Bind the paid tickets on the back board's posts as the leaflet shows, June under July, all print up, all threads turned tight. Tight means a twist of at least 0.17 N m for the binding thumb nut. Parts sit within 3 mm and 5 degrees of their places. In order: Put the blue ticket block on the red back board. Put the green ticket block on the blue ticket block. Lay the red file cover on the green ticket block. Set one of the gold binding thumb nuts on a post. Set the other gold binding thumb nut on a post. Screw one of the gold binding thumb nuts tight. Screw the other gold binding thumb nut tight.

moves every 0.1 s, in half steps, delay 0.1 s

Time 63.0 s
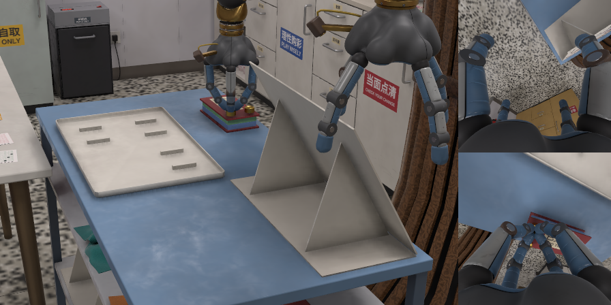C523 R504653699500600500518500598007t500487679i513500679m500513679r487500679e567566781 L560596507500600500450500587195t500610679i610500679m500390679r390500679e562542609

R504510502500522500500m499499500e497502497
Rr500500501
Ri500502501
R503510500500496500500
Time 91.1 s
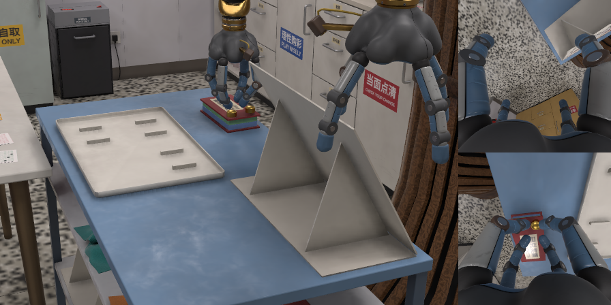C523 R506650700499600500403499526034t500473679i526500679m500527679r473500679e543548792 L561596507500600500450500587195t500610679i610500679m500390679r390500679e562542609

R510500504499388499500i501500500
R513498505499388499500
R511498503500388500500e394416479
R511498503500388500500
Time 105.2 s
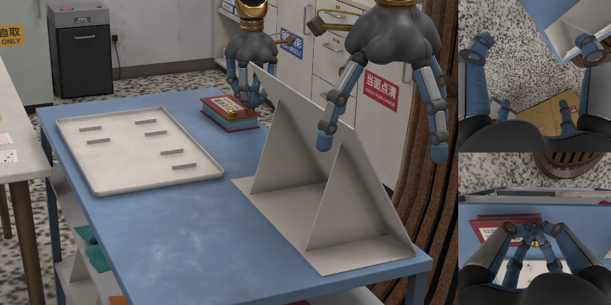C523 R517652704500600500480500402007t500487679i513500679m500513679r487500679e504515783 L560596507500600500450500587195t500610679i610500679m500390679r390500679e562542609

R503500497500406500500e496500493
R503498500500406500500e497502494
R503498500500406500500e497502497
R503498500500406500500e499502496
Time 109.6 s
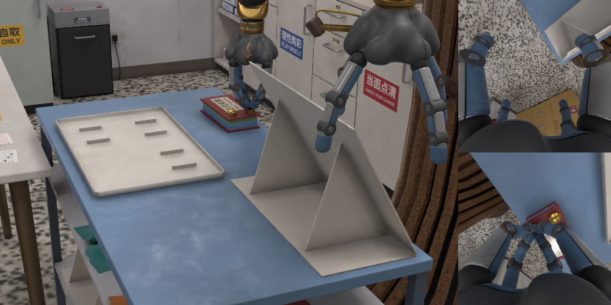C523 R517653704499600500423499564007t500487679i513500679m500514679r487499679e537539797 L560596507500600500450500587195t500610679i610500679m500390679r390500679e562542609

R504496499499386499500e379416469
R504498499499388499500
R503498500499394499500e391418444
R501498501500402500500
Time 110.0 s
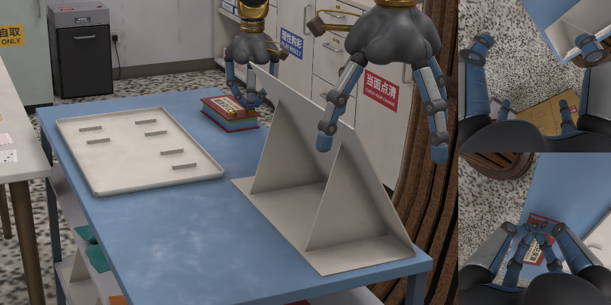C523 R517652704500600500401500484007t500487679i513500679m500514679r487500679e512521789 L560596507500600500450500587195t500610679i610500679m500390679r390500679e562542609

R500498500500406500500e440454455
R503498500500406497500e475482480
R504496502501406499500e492496494
R503498500500406500500e494498494
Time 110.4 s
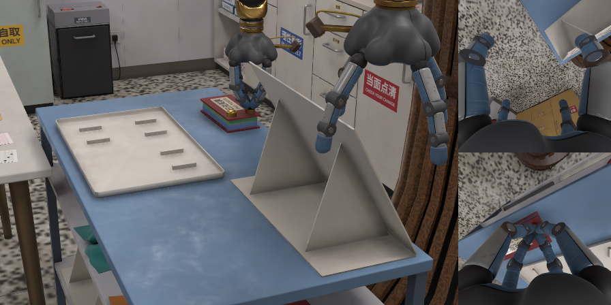C523 R517652704500600500437500422007t500487679i513500679m500514679r487500679e505515783 L560596507500600500450500587195t500610679i610500679m500390679r390500679e562542609

R503498500500406500500e496500493
R501500499500406500500e497500494
R503500497500406500500e497502494
R503498497500406500500e497502494
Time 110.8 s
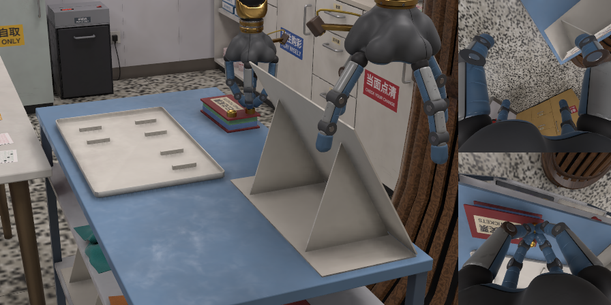C523 R517652704501600500504500400007t500487679i513500679m500514679r487500679e504515783 L560596507500600500450500587195t500610679i610500679m500390679r390500679e562542609

R504498499500406500500e497502497
R503498500500406500500e497500497
R503498500500406500500e499502496
R503498500500406500500e499502496
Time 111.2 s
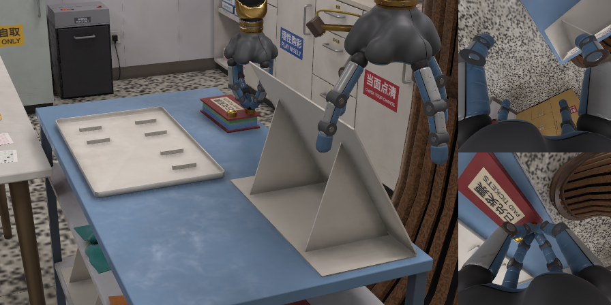C523 R517652704501600500569499428007t500487679i513500679m500514679r487500679e504515783 L560596507500600500450500587195t500610679i610500679m500390679r390500679e562542609

R503500500499406501500e499502496
R503498500499406501500e499502496
R503498500501420501500e506508503
R503506500501494501500e543542528
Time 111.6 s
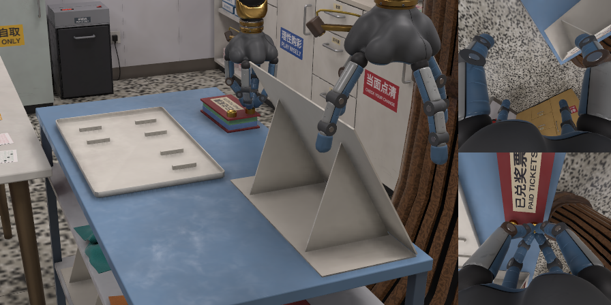C523 R517652704500600500599500488007t500487679i513500679m500514679r487500679e504515783 L560596507500600500450500587195t500610679i610500679m500390679r390500679e562542609

R503512500500574500500e585574551
R504508502500608500500e606586556
R504508502501614501500
R504508502501616501500
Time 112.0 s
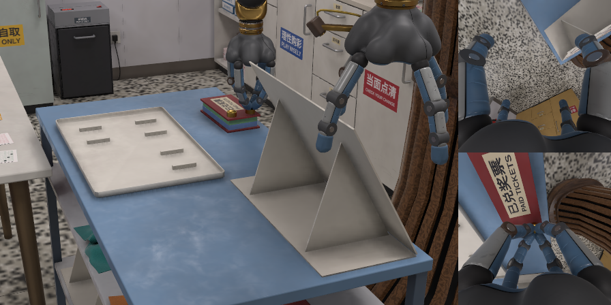C523 R517653704501600500570499428007t500487679i513500679m500514679r487501679e526532794 L561596507500600500450500587195t500610679i610500679m500390679r390500679e562542609

R503508500501616501500e620586515
R504508502501616499500i500499500r500499500e623586501
R504508502501614499500e619582488
R504508502503608500500e609574478
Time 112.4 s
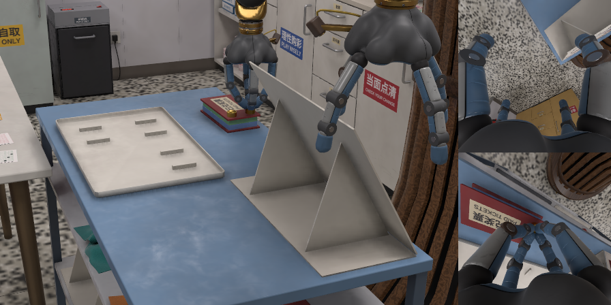C523 R517653704501600499490499400007t500487679i513500679m500514679r487501679e553549796 L560596507500600500450500587195t500610679i610500679m500390679r390500679e562542609

R504506502503600500500i499500500e593562472
R504506502503596500500r499498500e554538478
R506506500500596500500e517514489
R504506502500596500500e499504496
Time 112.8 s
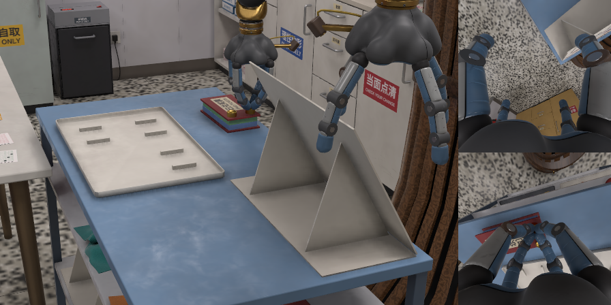C523 R517653704500600499425500433007t500487679i512500679m500514679r487501679e566557793 L560596507500600500450500587195t500610679i610500679m500390679r390500679e562542609

R504506502501596499500e496502496
R504506502501596499500r501497500e496502496
R504506502500596500500e496500496
R506506500500596500500e496502498
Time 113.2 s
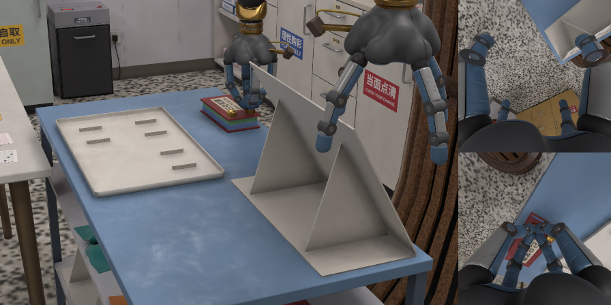C523 R517653704500600499400500500007t500487679i512500679m500514679r487501679e566557793 L560596507500600500450500587195t500610679i610500679m500390679r390500679e562542609

R506506500500596500500e496502496
R506506500500596500500i501500500e496502496
R506506500500596500500e496502496
R504506499500596500500r501497501e496504496
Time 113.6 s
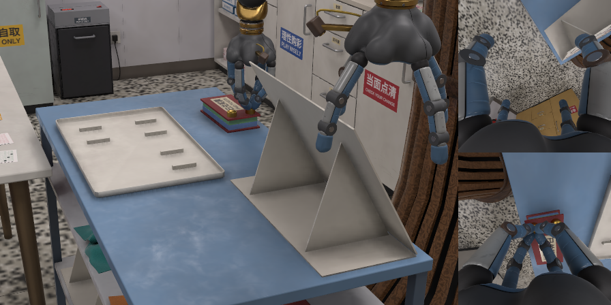C523 R517653704500600500425500566007t500487679i513500679m500514679r487501678e566557793 L560596507500600500450500587195t500610679i610500679m500390679r390500679e562542609

R504506499500596500500e497502494
R504506499500594500500i500500501e497502494
R503506497500594500500e497504494
R503506497500584500500e496504496
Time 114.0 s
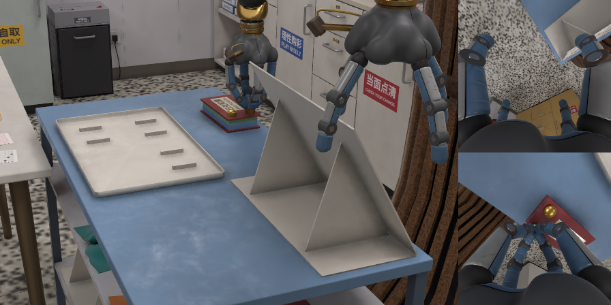C523 R517653704500600500487500599007t500487679i513500679m500514679r488500679e566557793 L560596507500600500450500587195t500610679i610500679m500390679r390500679e562542609

R503508497499548501500r500496500
R503508497499516501500
hold
Rr500496500
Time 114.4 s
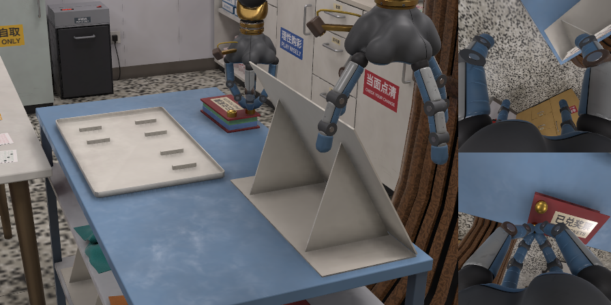C523 R517653704500600500509500600007t500487679i513500679m500514679r487501679e567557793 L560596507500600500450500587195t500610679i610500679m500390679r390500679e562542609

R503504497501486501500e476490504
R504498499500442500500
R504494499500402500500i500499500
R501494499500388500500r500500499
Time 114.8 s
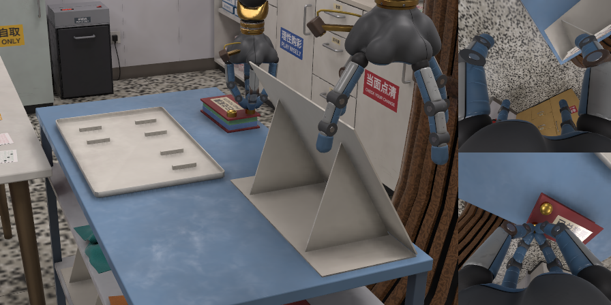C523 R517653704500600500469499595007t500487679i513500679m500513679r487498679e554550796 L560596507500600500450500587195t500610679i610500679m500390679r390500679e562542609

R503494500499388499500r500501500e375420506
R503496500499388499500r500501500
R503498500499386499500r500501500e376416478
R503498500499386499500
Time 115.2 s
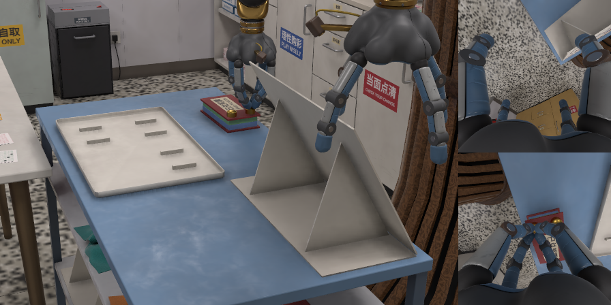C523 R517653704500600500407500537007t500487679i513500679m500513679r487500679e527533795 L560596507500600500450500587195t500610679i610500679m500390679r390500679e562542609

R503498500499390499500e386416451
R503496500500398500500
R500496500500404500500e419438445
R503498500499406499500e454464464
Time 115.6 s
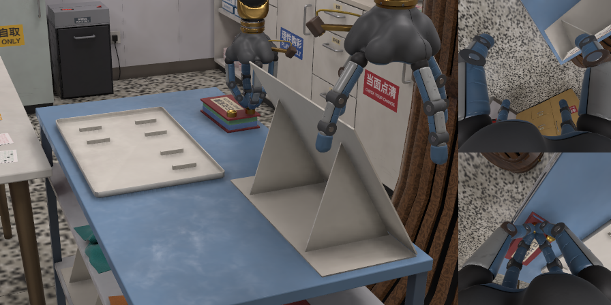C523 R517652704499600500409499459007t500487679i513500679m500513679r487500679e506517785 L560596507500600500450500587195t500610679i610500679m500390679r390500679e562542609

R503498500500406497500e483488486
R503498500500406500500e494498494
R503500500500406500500e496500493
R503500500500406500500e496500493
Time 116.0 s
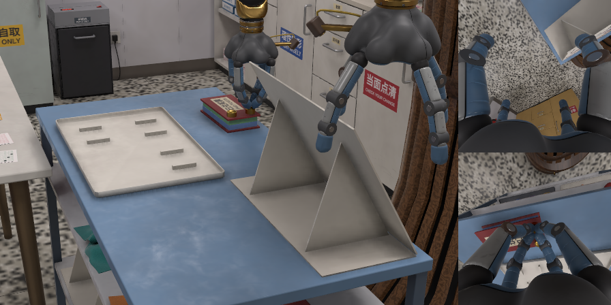C523 R517652704500600500458500409007t500487679i513500679m500513679r487500679e504515783 L560596507500600500450500587195t500610679i610500679m500390679r390500679e562542609

R503498497500406500500e497502494
R503498497500406500500e497502494
R503498500500406500500e497502494
R503498500500406500500e497502494
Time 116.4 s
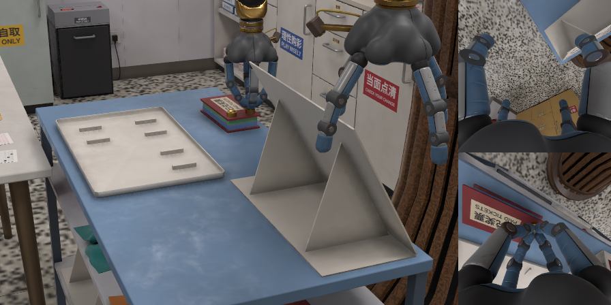C523 R517653704501600500529500404007t500487679i513500679m500513679r487500679e504515783 L560596507500600500450500587195t500610679i610500679m500390679r390500679e562542609

R503498500500406500500e499502496
R503498500501406501500e499502496
R503500500500406503500e499504496
R504500499500406500500e497502497
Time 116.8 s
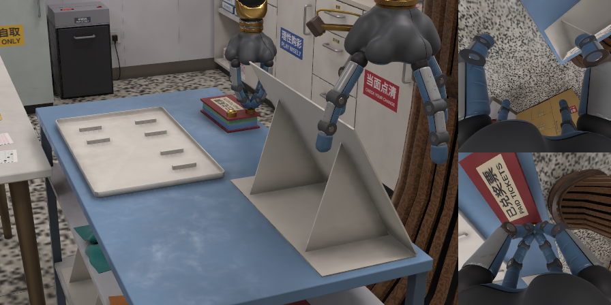C523 R517653704500600500585500448007t500487679i513500679m500513679r487500679e504515782 L560596507500600500450500587195t500610679i610500679m500390679r390500679e562542609

R504498499500406500500e499502499
R501500499500446500500e518518513
R503508500500530500500
R504512502500592500500e596580554
